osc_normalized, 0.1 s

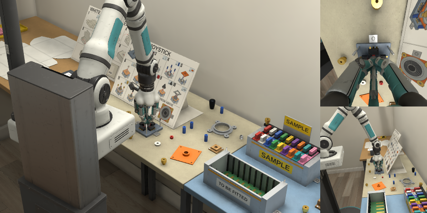R 482 92 849, -1 1 -100, 41 -91 -1, 2, tips 0 -8 146, 9 -3 148, 6 8 147, -6 8 147, -9 -2 148. Base. Camera -980 -1042 2034, 69 50 -52, 59 -81 0

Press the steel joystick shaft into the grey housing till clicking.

[-0.001, 0.000, -0.014, 0.000, 0.000, 0.000, 0.85, 0.000, 0.000, 0.000, 0.000, 0.000, 0.000, 0.000, 0.000, 0.000, 0.000, 0.000, 0.000, 0.000, 0.000, 0.000, 0.000, 0.000, 0.000]
